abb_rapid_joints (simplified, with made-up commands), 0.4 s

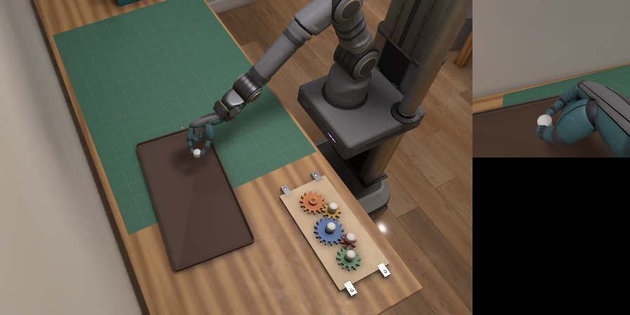R joints -5 19 -5 115 -23 -13 83, 603 52 98, 48 58 -66, 77 -64 0, 8, tips 13 25 104, 13 54 105, 5 38 52. Torso joints 446. Base. Camera 784 670 1010, -24 -50 -83, -89 45 -1
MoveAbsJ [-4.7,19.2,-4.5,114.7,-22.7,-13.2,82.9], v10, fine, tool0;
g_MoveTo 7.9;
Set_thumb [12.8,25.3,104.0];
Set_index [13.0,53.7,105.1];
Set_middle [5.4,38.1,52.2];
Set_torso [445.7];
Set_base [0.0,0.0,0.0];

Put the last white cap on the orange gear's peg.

MoveAbsJ [-52.4,11.4,-34.2,128.0,34.7,-16.2,42.3], v500, fine, tool0;
g_MoveTo 0.0;
Set_thumb [13.7,31.9,102.6];
Set_index [13.9,46.8,103.2];
Set_middle [5.4,38.1,52.1];
